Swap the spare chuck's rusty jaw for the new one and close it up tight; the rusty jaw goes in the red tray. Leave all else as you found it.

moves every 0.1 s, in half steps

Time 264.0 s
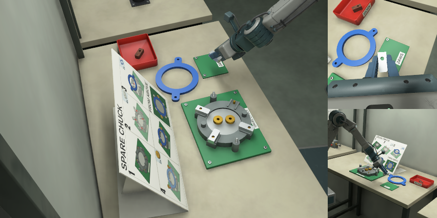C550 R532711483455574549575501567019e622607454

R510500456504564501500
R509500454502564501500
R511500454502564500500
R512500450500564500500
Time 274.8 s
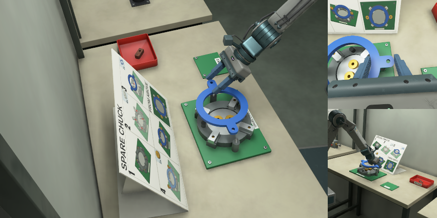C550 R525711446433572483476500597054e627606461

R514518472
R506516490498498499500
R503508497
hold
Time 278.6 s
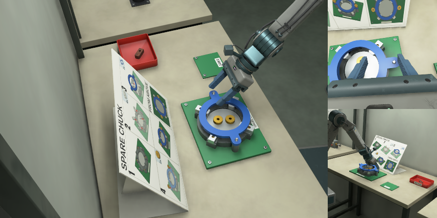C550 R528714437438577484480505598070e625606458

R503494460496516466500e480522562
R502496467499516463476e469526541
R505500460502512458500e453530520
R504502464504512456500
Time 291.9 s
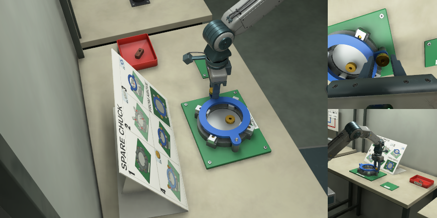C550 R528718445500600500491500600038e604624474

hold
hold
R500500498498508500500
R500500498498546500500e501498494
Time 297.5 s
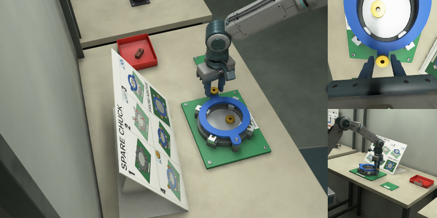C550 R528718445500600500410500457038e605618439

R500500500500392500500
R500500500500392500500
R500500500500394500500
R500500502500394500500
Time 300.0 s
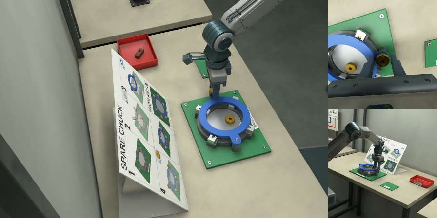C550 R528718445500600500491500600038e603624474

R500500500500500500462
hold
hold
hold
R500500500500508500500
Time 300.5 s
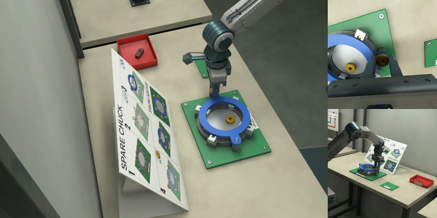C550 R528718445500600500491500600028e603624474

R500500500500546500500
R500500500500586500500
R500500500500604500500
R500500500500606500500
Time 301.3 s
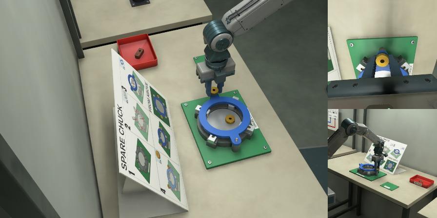C550 R528718445500600500598500520028e604620462

R500500500500608500500
R502500500500606500500
R502500500500606500500
R502500500500608500500
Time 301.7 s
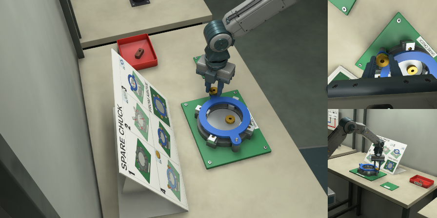C550 R528719445500600500582500442028e605618456

R502500500500608500500
R502500500500608500500
R502500500500606498500
R502500500500606498500
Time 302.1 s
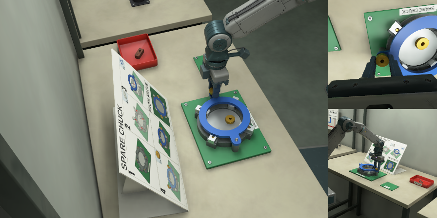C550 R528719445500600500514500401028e605618449

R502500500500608500500
R502500500498608500500
R502500500498606499500
R502500500498606499500
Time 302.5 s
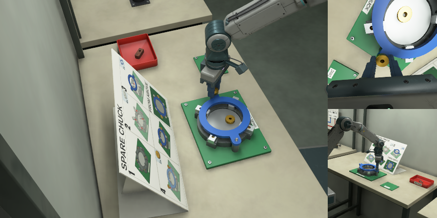C550 R528719446500600500446500416028e605618443

R501500498500608500500
R501500498500608500500
R501500498500608500500
R501500498500608500500
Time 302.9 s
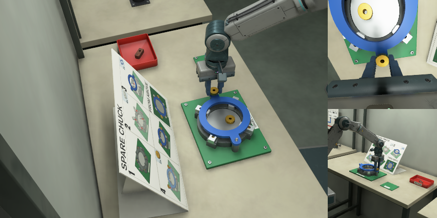C550 R528719446500600500400500492028e605618437

R501500498498606499500
R501500498498606499500
R501500498500608500500
R501500498500608498500
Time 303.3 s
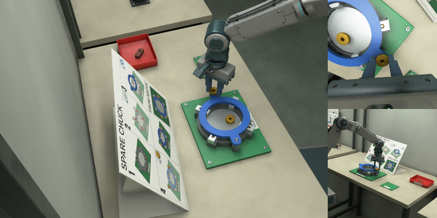C550 R528719446500600500426500567028e605620430

R501500498500606498500
R501500498500606498500
R500500498500608498500
R500500498500600498500e497510478
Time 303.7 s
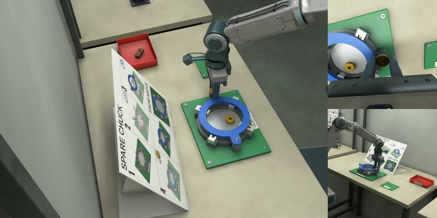C550 R528719446500600500488500599028e604622423

R500500498500562498500
hold
hold
hold
R500500498500500500510
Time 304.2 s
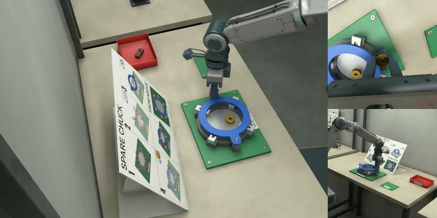C550 R528719446501600500515500599028e604623422

hold
R500500500
hold
R500500502500474500500
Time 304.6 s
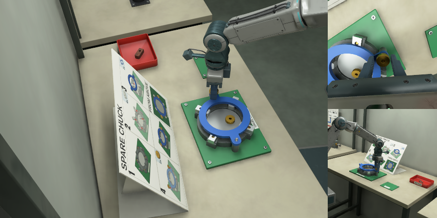C550 R528719445500600500516500599038e604623422

R500500500500432500500
R500500502500402500500
R500500502500394500500
R500500500498394500500
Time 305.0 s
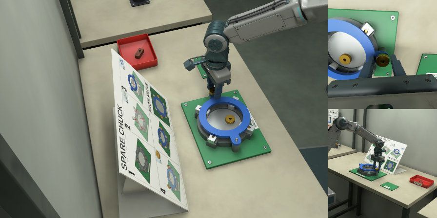C550 R528719445501600500453500588038e605621427

R500500500498392500500
R500498502500392500500
R500498500500392502500
R500500500500394502500
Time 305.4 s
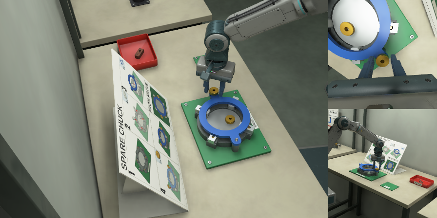C550 R528719445501600500407501536038e605619434

R500500500500394500500
R500500500500392500500
R500500500500392500500
R502500500500394500500
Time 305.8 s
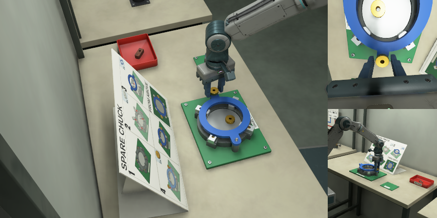C550 R528719445500600500410500457038e605618441

R500500500500394500500
R500500502500394500500
R500500502500392500500
R500500500500392500500
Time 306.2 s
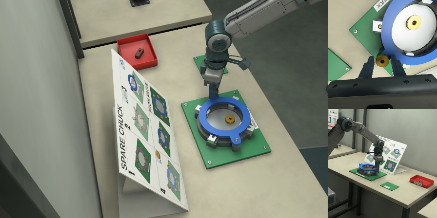C550 R528719445500600500469500405038e605617447

R500500500500394500500
R500500500500394500500
R500500500500392500500
R500500500500392500500
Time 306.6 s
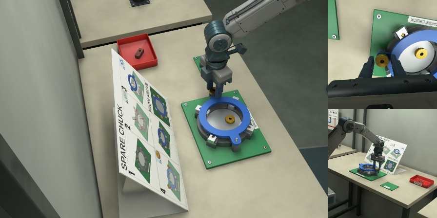C550 R528719445501600500557499418038e605618453

R500500500500394500500
R500498500500394500500
R500498500500392502500
R500500500500392500500
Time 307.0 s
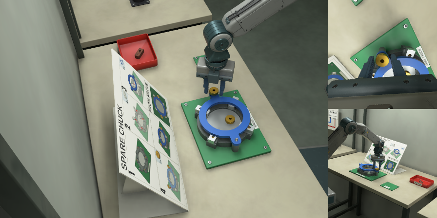C550 R528719445500600500599500485038e605619459

R500502500500394500500
R500502500500394500500
R502500500500392500500
R500498500500392500500
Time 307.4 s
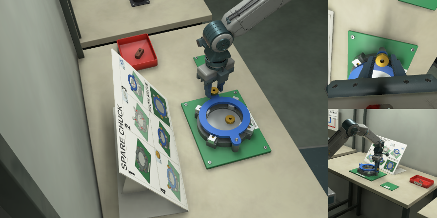C550 R528719445501600500584499554038e604621466

R500500500498394500500
R500500500498394500500
R500500500500392500500
R500500500500418500500
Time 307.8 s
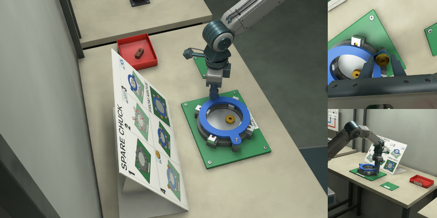C550 R528719445501600500509500600038e603624473

R500500500500462500500
R500500500500490500500
hold
hold
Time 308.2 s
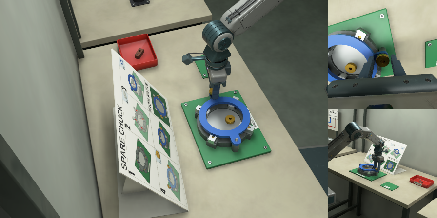C550 R528719445501600500491500600038e603624474

R500500500500502500462
hold
hold
hold
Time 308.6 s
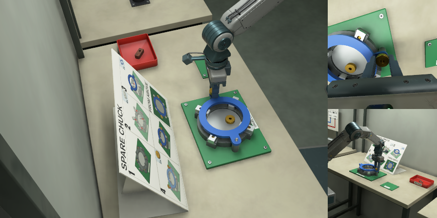C550 R528719445501600500492500600029e603624474

R500500500500524500500
R500500500500568500500
R500500500500598500500
R500500500500608500500
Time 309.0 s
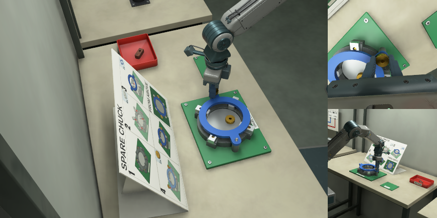C550 R528719445501600500544500590029e604623470

R500500500500608500500
R500500500500608500500
R500500500500608500500
R500500500500608500500
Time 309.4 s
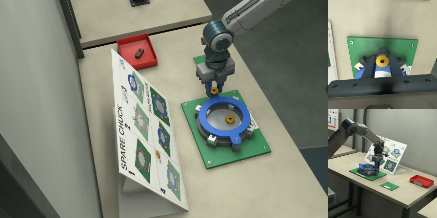C550 R528719445501600499592500538029e604620463

R502500500500608500500
R502500500500608500500
R502500500500608500500
R502500500500610498500
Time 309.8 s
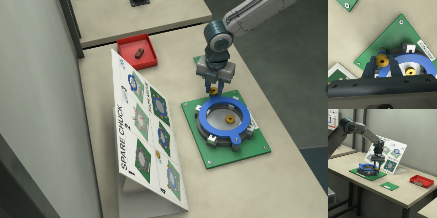C550 R528719445500600499591500458029e605618456

R502500500500610498500
R502500500500608498500
R502500500500608498500
R502500500500608498500
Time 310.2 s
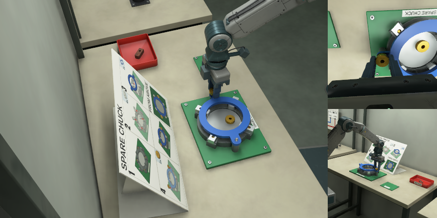C550 R528719445500600500521500402029e605617450

R502500500500608498500
R502500500500608498500
R502500500498608499500
R502500500498608499500
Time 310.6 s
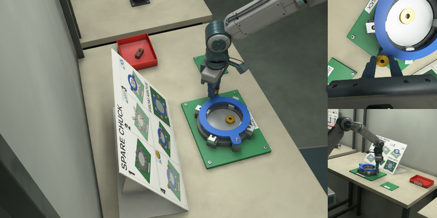C550 R528719446500600500443500418029e605618443

R502500500500608498500e499502480
R502500500500610500500
R502500500500610500500
R502500500500608500500
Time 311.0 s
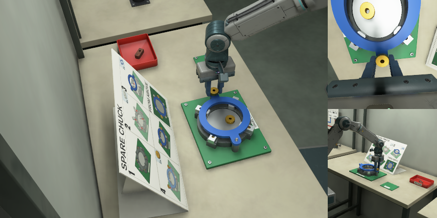C550 R528719446500600500401500487029e605618438

R502500500500608498500
R501500498500608498500
R501500498500608500500
R501500498500608500500
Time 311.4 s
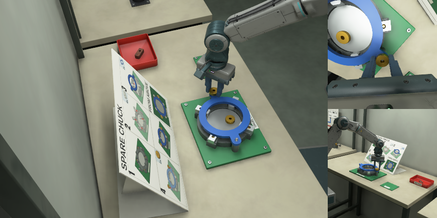C550 R528719446500600500423500564029e605619431

R502500500500604498500
R502500500500594498500
R502500500500584500500
R500500498500574500500
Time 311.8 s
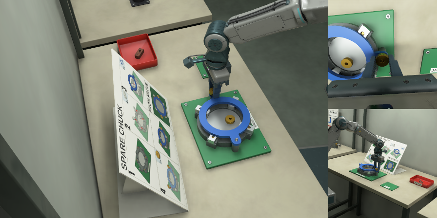C550 R528719446500600500480500598029e604621425

R500500498500560500500
R500500498500548500500
R500500500500534500500
hold
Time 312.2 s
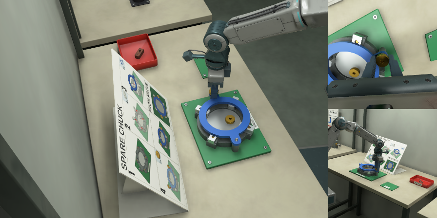C550 R528719446500600500510500600029e604623422

hold
hold
R500500498500502500515
hold
hold
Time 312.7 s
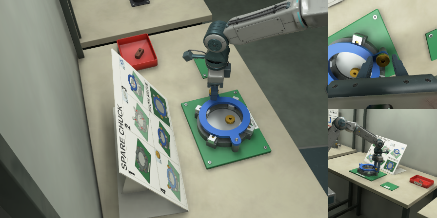C550 R528719445500600500511500599044e604623422

R500500502
hold
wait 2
R500486500
R501474498500494500500
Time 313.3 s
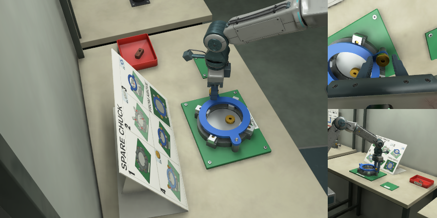C550 R528718445500600500511500599044e605622422

R506468490500460500500
R510470481500424500500
R512478474500406500500
R514488472500402500503
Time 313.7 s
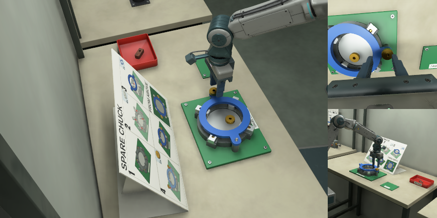C550 R529712443500600500473500596044e609618425

R512494472500400500500
R512496474500400500500
R512496474500400500500
R512498474500400500500
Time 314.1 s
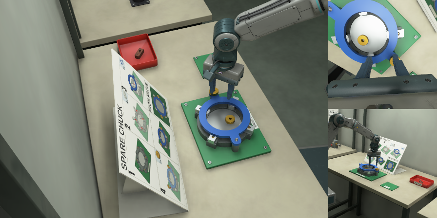C550 R532711437500600500414500551047e612615429

R510498475500402500500
R511498477500402500500
R513500476500400500500
R512500474500400500500
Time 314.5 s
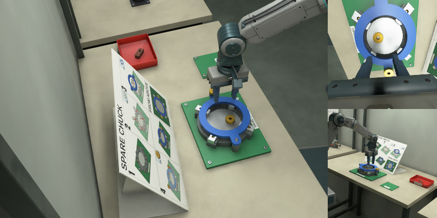C550 R535711430500600500405500468047e614612432

R510502475500400500500
R512506474500400500500
R512512474500402500500
R510516475500404500500
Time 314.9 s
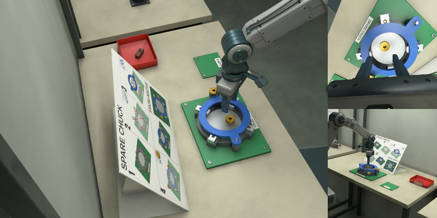C550 R538712425500600500453500412047e615611435

R507522480500412500500
R505524488500426500500
R503518495500452500500
R501510498500478500500
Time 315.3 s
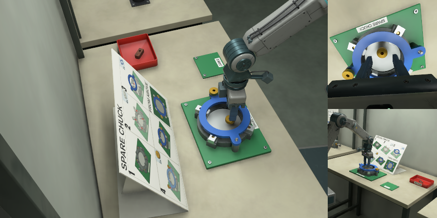C550 R539716422500600500505500400047e613612437

R500504500500492500500
hold
hold
hold
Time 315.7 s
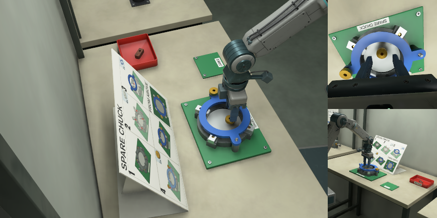C550 R539717422500600500509500400047e613613438

R500510500500502500493
R500520502
R500530502
R500534502
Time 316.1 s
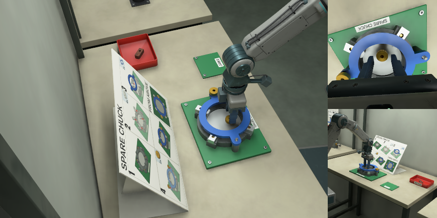C550 R539721422500600500508500400040e611614437

R500532502
R500526500
R500516500
R500508500
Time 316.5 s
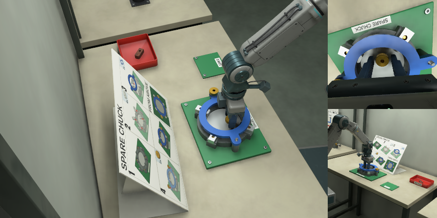C550 R539727422500600500508500400040e608616437

hold
hold
R500500500500500500460
hold
hold
